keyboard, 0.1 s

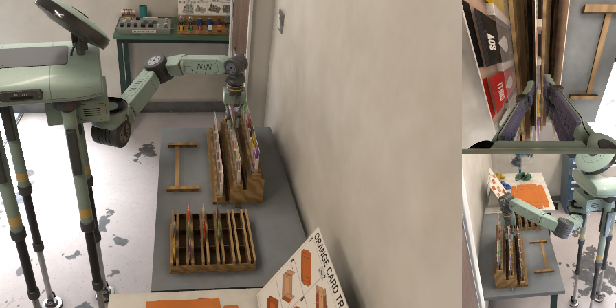R 48 923 1668, 0 100 0, -100 0 -9, 16. Base. Camera 1108, 2 54 84, 100 -4 0

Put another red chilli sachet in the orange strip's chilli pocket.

> a2 r3 s9
